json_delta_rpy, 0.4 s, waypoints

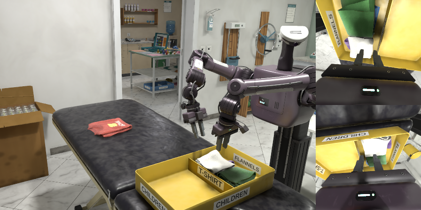R 517 -84 1022, -10 32 -94, -99 -1 10, 28. L 514 63 1021, -9 -21 -97, 100 1 -10, 28. Base. Camera 1354 874 1576, -50 -81 -31, -85 53 2

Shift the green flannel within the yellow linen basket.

{"right": {"position": {"x": -0.2, "y": 0.6, "z": 0.2}}, "left": {"position": {"x": -70.7, "y": 42.8, "z": -35.9}, "rotation": {"roll": 2.0, "pitch": 0.9, "yaw": 5.8}, "grip": 0.33}, "base": {"forward": 0.0, "left": -0.1, "turn_left": 0.0}}
